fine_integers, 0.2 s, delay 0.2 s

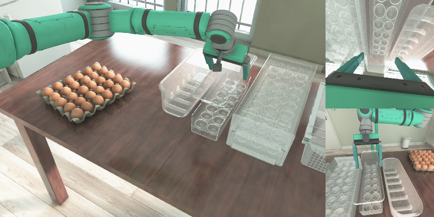R 308 -726 184, 43 -37 -82, 65 76 0, 118. Camera -480 -336 726, 75 -14 -65, -18 -98 0
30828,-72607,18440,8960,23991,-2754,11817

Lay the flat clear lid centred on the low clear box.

30930,-72765,17904,9004,23951,-2796,11039
